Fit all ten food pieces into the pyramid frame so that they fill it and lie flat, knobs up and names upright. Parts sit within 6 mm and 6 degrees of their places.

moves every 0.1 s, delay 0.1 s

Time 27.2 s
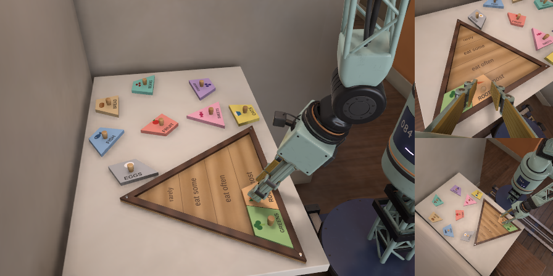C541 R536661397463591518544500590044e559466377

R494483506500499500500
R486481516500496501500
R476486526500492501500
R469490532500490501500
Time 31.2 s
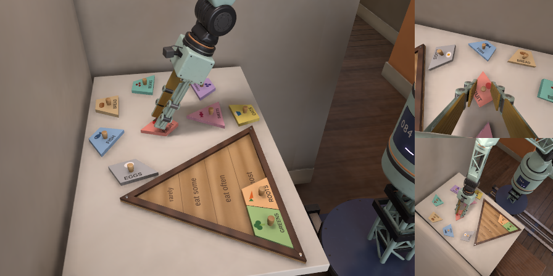C541 R467663467453587487473500596044e537475472

hold
R500500500500500500460
R500500500500500500469
hold
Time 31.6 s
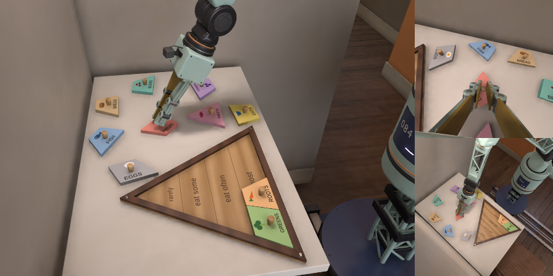C541 R467663467453587487473500596015e537475472

hold
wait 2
R502490499
R506480496500498500500
R517476487500494500500
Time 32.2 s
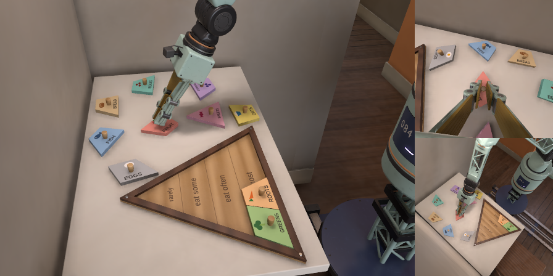C541 R468661467453587487473500596014e538473471

R527481477499490500500
R536487470499488500500
R541492466499486499500
R543495464499484499500
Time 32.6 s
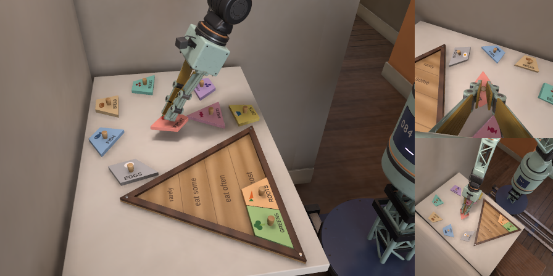C541 R478652459454587482462499592014e545464468

R544497463498484498500
R544499464498484498500
R543500464498484498500
R544501464498484498500
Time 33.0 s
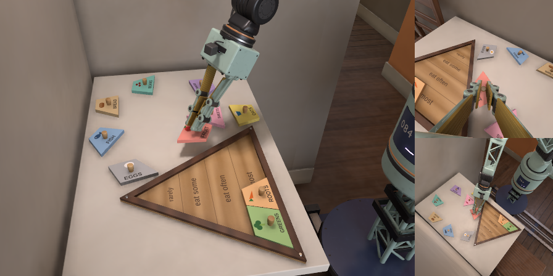C541 R497650444459587473443498582014e548459464

R544502463498484498500
R544503464498484499500
R543503464498485499500
R538505469498487498500
